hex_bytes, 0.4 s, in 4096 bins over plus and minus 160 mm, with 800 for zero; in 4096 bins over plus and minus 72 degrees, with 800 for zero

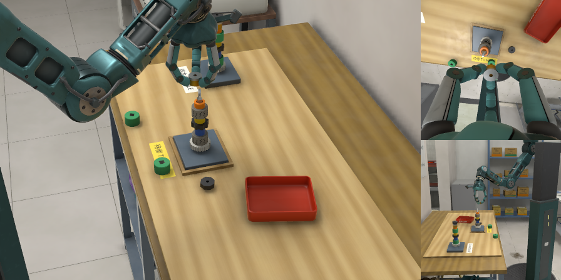R -31 728 1137, 0 100 0, -9 0 -100, 22, tips 0 -19 153, 17 10 153, -16 9 152. Base. Camera 962, 0 62 79, 100 0 0

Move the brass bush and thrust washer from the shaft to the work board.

6E9BA1996800800800F408008008007FE7F27F4800800800800800800
